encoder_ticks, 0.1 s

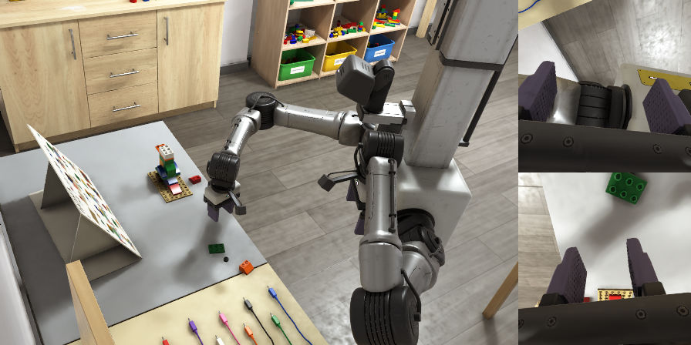R joints 83 27 -86 103 84 -92 -57, 495 -68 115, 0 -1 -100, 74 68 0, 45. L joints 128 54 -63 136 149 -108 98, 199 222 427, 1 1 -100, 1 -100 -1, 94. Torso joints 201. Base. Camera 526 1004 1182, -9 -76 -64, -99 2 11
2996,2352,1065,3220,3007,998,1404,45,3500,2665,1328,3595,3747,819,3163,94,201,0,0,2048

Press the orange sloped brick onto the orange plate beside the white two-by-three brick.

2974,2288,1043,3256,2981,1016,1477,45,3500,2665,1328,3597,3746,820,3163,94,201,0,0,2048
